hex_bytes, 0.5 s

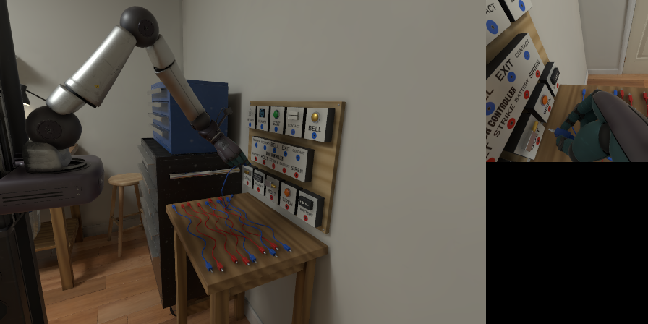R 19 214 916, 58 69 44, 42 20 -88, 0, tips 15 37 124, 16 60 125, 6 45 62, -10 43 56, -22 42 51. Base. Camera 456, 1 23 97, 100 -4 0

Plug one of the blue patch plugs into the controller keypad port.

B105869149C0783703FFF8097FA8017FB7FC7FC80180080E800800800800800800800800800
